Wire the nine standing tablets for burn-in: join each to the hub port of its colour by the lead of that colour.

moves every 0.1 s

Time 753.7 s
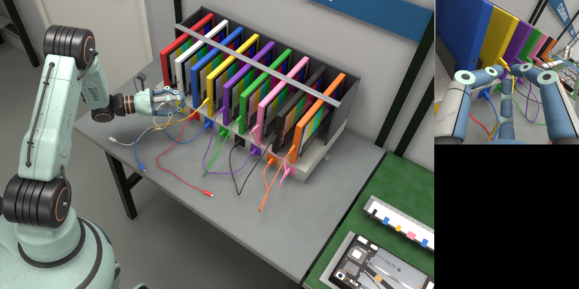C552 R471758498599500513513512402013t500486647i513507647m487507646e412675463

R484505495515510503500i496498500m504498500
R486507493515511503500t500503498i496498498m504498498
R487508491514511503500t500501500i498499500m502499500
R488508491514511502500t500503499i496498498m503498498
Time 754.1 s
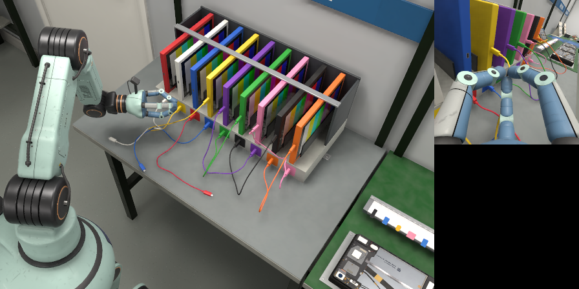C552 R465761494600503498497534406005t500490646i509505646m491506646e407677465

R488508490515511502500t500506498i493496497m506496497
R489509490514511502500t500499501i501501501m499501501
R490509490514511502500m498501502
R490508490514511502500
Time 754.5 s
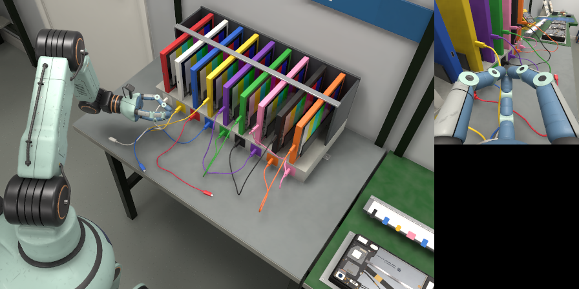C552 R460764489598508482481553417005t500490647i509505646m491505646e404680466

R490508490514511503500
R490508490514512503500
R491507491514512502500
R490508490514512501500
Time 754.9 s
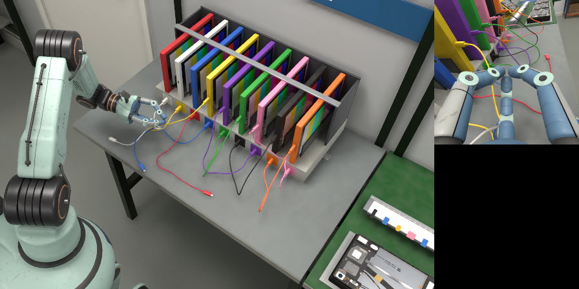C552 R456768484593516468466568435006t500489647i510506647m490505647e403680467

R490508491514512501500
R490508491514512502500
R491508491514512502500
R491507491513512501500
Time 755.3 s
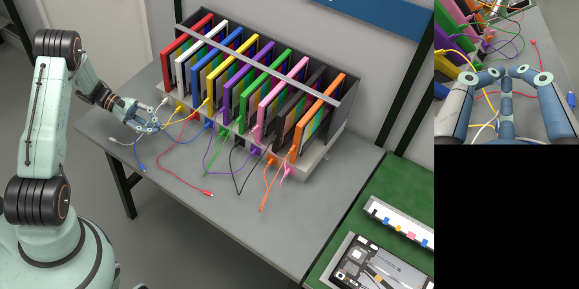C552 R451772480586526457455579457006t500489647i510506647m490505647e403679466

R491507491513512501500
R491507491513513501500
R491507492513513501500
R491508492513513501500
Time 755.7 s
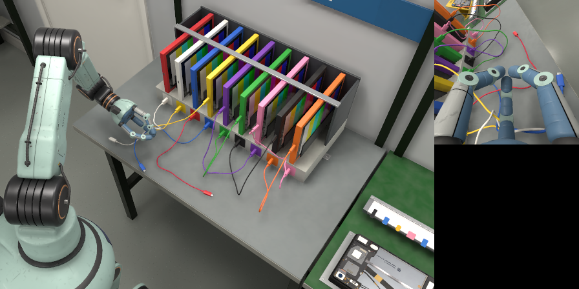C552 R447775476577536447449584483006t500489647i510506647m490505647e403678466

R491508492513513501500
R491508493513513501500
R491507494512513500500
R491508494512513500500
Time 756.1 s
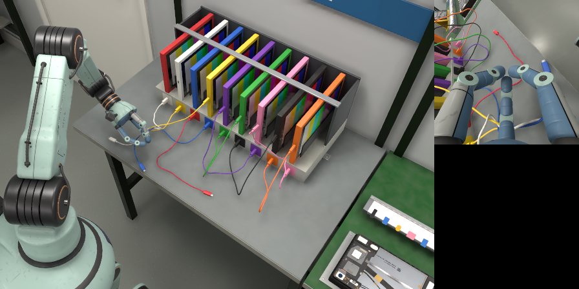C552 R442779473566547441448585509006t500489647i510506647m490505647e405676464

R491508495512513501500
R491508495513514501500
R490508495512514500500
R490508495512514500500
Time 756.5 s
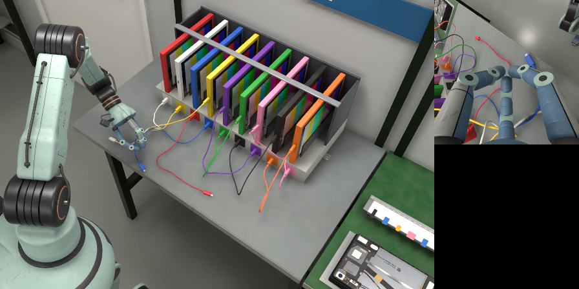C552 R438783470554558439452581535006t500489647i510506647m490505647e407673463

R490509496512514500500
R491508496511514500500
R493506496508511501500
R495506497506508501500
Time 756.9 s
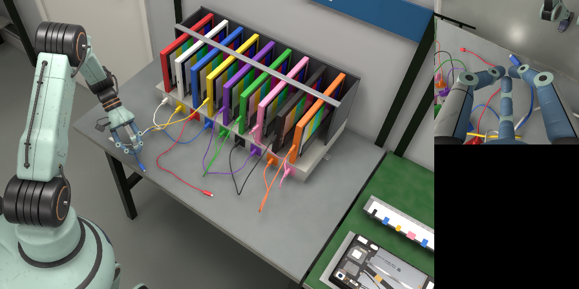C552 R434787468542567439460574554006t500489647i510506647m490505647e409671461

R497513499503504500500
R500520499
R501519500
R501513500
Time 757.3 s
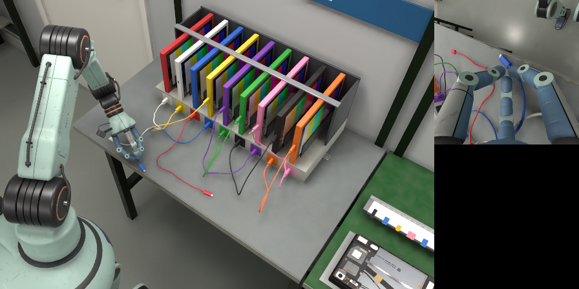C552 R433794468541568439462573556006t500489647i510506647m490505647e409675463

R500506499
hold
hold
hold
R501501499
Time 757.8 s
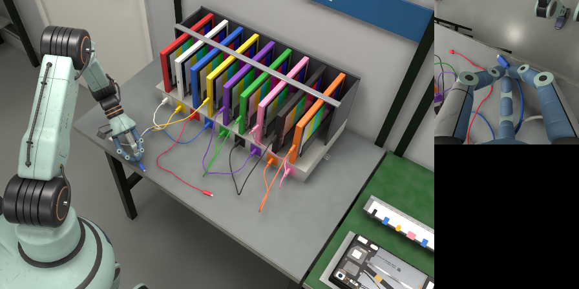C552 R433795468541568439462573556006t500489647i510506647m490505647e409676464

R502502498
R502502496500499500500
R502502495
R503502496500499500500
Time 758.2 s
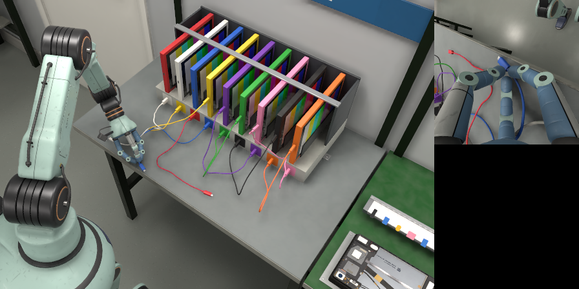C552 R434796466542568440461573556006t500489647i510506647m490505647e410676464

R503502496500499500500
R503502496
R502503497
R501504499
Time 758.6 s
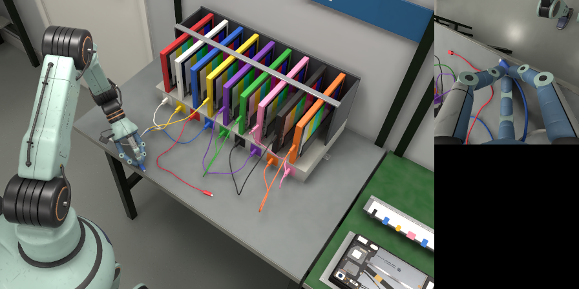C552 R435797465542568440461573556006t500489647i510506647m490505647e410676464

R500503500
R500502500
R500502500
R500503500
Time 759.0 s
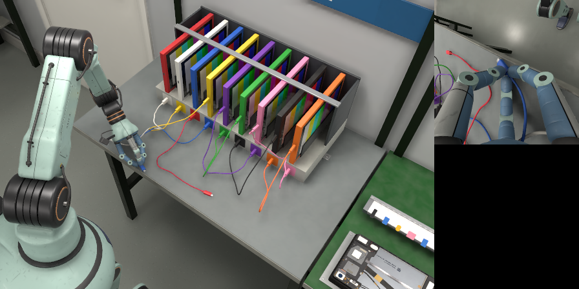C552 R435798465542568440461573556006t500489647i510505647m490505647e411677464

R500503500
R500500500
Rm500502501
Rm500502501
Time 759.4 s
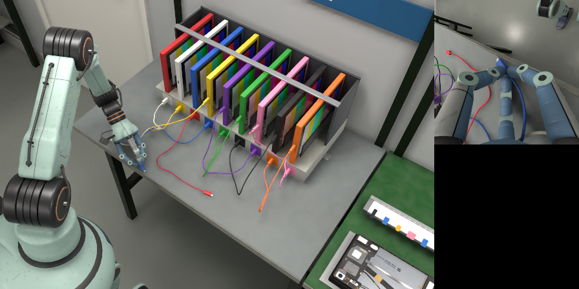C552 R435798465542568440461573556005t500489647i509504647m491504647e410677464

Ri500502501
hold
Ri500503500m500502500
Rt500506500i495499500m505499500
Ri495498500m505498500
Rt500506499
Rt500507499i494497499m506497499
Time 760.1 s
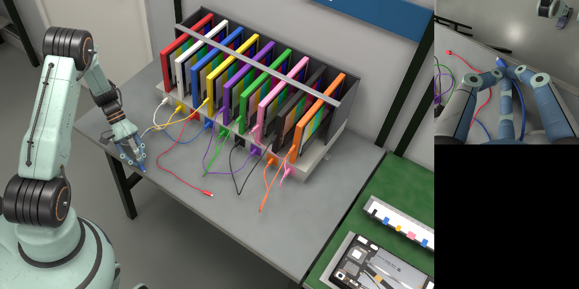C552 R435798465542568440461573556000t500492648i508504648m492504648e410677464

R501501499t500508499i493497499m507497499
Rt500503499m507497499
Rt500507496i493497496m507497496
Rt500512494i488494493m513494493
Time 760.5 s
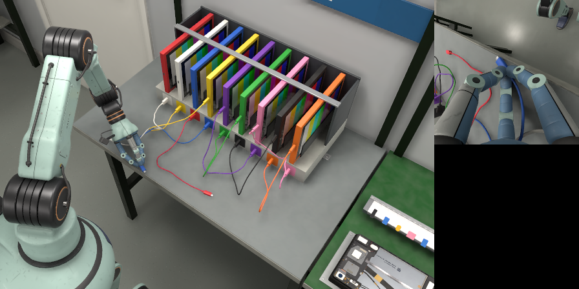C552 R435798465542568440461573556000t500492649i507503649m493503649e410677464

Rt500513494i487494493
hold
hold
Ri488494493
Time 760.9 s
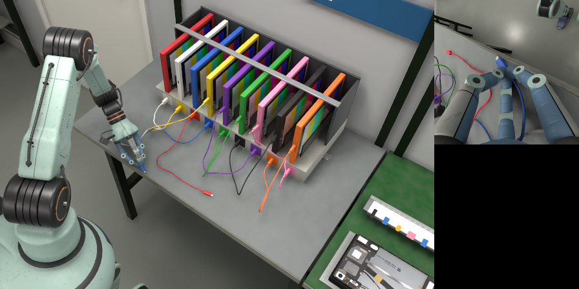C552 R435798465542568440461573556000t500493649i506503649m494503649e411677464

hold
R500502500
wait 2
R500503499
hold
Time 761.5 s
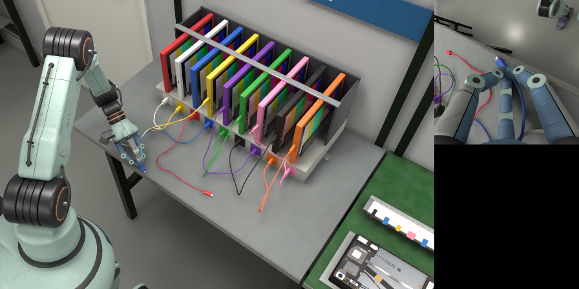C552 R435798465542568440461573556000t500493649i506502648m494502649e410677464

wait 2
R500502499
R500500499
R500497499
R500492500
R500487500
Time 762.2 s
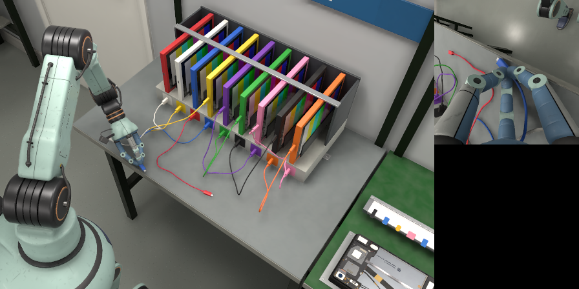C552 R435795465542568440461573556000t500495648i506504649m495503649e410675464

R500484500
R500482500
R500488500m511493493
hold
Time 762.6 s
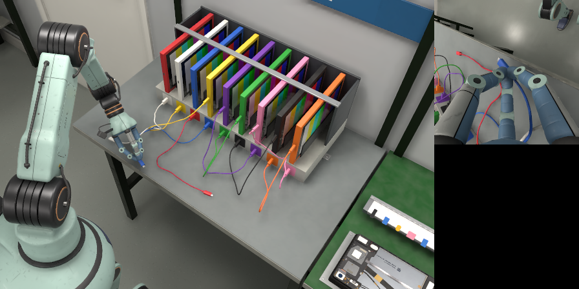C552 R435790465542568440461573556000t500494649i506504649m495504649e410670461

hold
hold
hold
hold
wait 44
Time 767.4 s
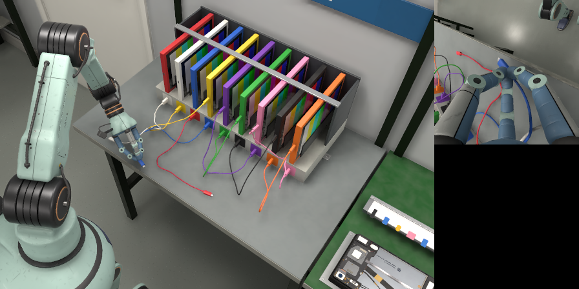C552 R435790465542568440461573556000t500494649i506504649m495504649e410671461

R504496501497498500500
R508492502494497500500
R512487504490496500500
R515484506487494500500
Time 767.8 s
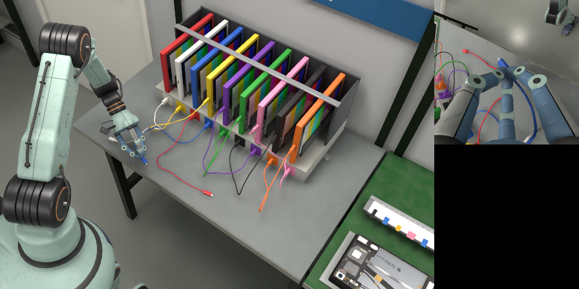C552 R439786466544563436458578548000t500494649i506504649m495504649e411672461

R517482507485493500500
R517481507484492500500
R517482506485492500500
R516483506486492501500
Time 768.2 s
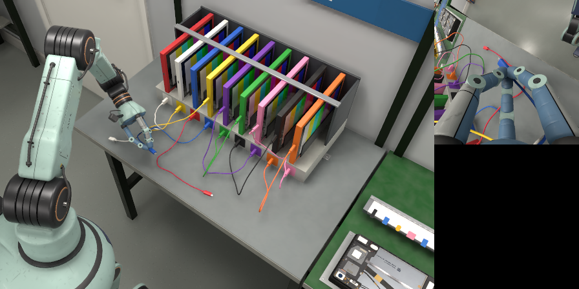C552 R446778469552548429454585525000t500494649i506504649m495504649e412676464

R514484507488492502500
R513485507489492503500
R512486507490492504500
R511487507491492505500
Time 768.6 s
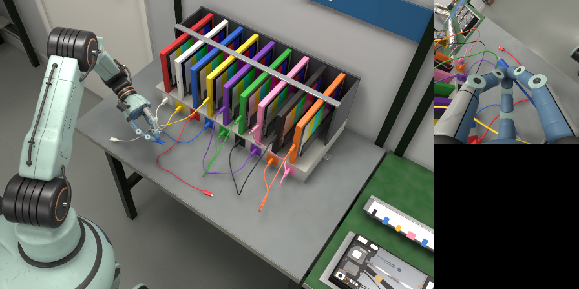C552 R452771472558539428448585504000t500494649i506504649m495504649e413677464

R511487507492491505500
R510487507492491505500
R509488507491490506500
R508488506491489506500
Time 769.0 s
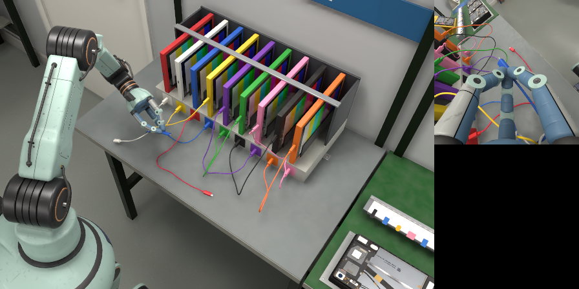C552 R457765475564535432441580486000t500494649i506504649m495504649e413675463

R508489506491489505500
R508490506491489504500
R507491506491489504500
R506492507490488504500
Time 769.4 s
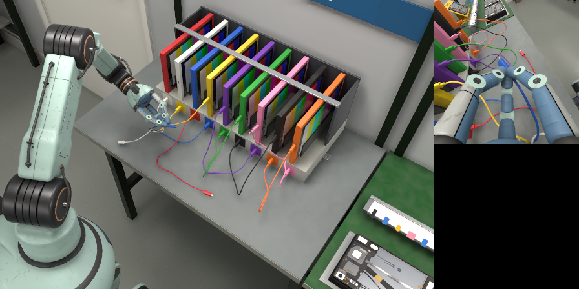C552 R460761478572532438439572466000t500494649i506504649m495504649e412673462

R506494507490488503500
R505495507491488503500
R505496507491488503500
R504497507491489502500
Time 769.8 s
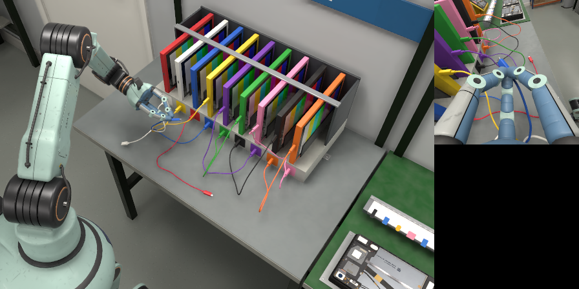C552 R463758481581527448444562445000t500494649i506504649m494504649e411672461

R503497507490488502500
R502497508490488502500
R501497508491488502500
R500498509491488501500
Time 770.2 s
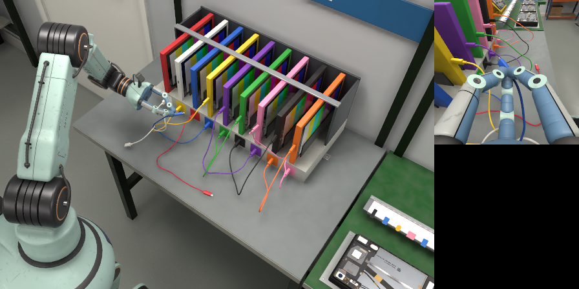C552 R464757485588523459453551428000t500494649i506504649m494504649e409671461

R500499509491487501500
R500499509491487501500
R500499508491487500500
R500499508491488499500
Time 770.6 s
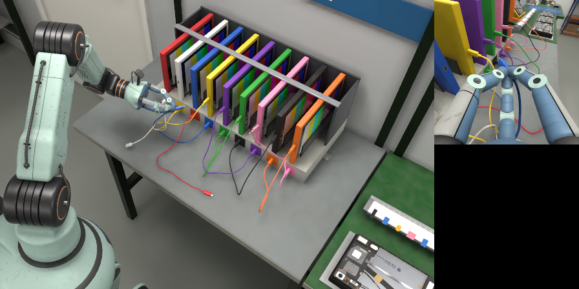C552 R465756489595519474468540414000t500494649i506504649m494504649e408670461

R500500508491488499500
R500500508491487498500
R500501507490486497500
R500502506490487496500
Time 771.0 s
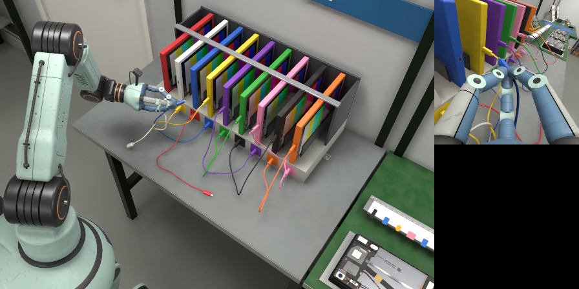C552 R465756493599514490487528405000t500494649i506504649m494504649e407670461

R501502504492489496500
R501502503494491497500
R500502502494492497500
R500503502494491496500
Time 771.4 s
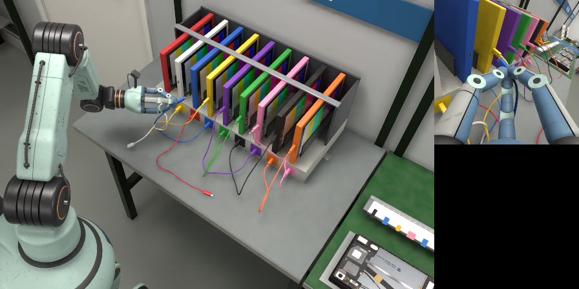C552 R465757495600508504502517402000t500494649i506504649m494504649e407671461

R500505503493489494500
R501506504492487493500
R503507505492487493500
R505508507494490495500
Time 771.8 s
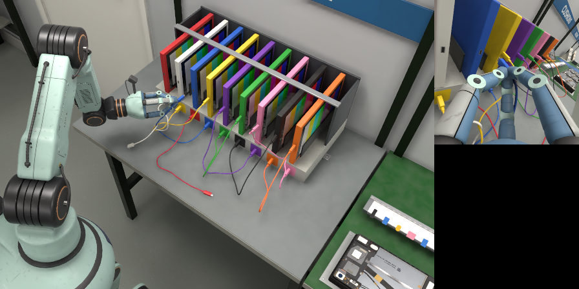C552 R465759497598501521521505402000t500494649i506504649m494504649e409675463

R509509511497494497500
R511509514
R510507513
R507504509
